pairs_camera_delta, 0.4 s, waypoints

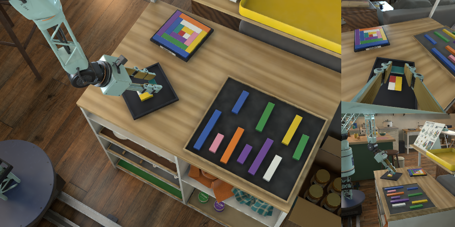R -71 -119 1680, 66 6 75, 42 80 -43, 48. Base. Camera 2293, -8 -45 -89

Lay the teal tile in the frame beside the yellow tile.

position x=+0 y=+6 z=+14 rotation rx=-0.3 ry=+0.3 rz=+0.9 grip=-5 | base forward=+0 left=+0 turn_left=+0.0
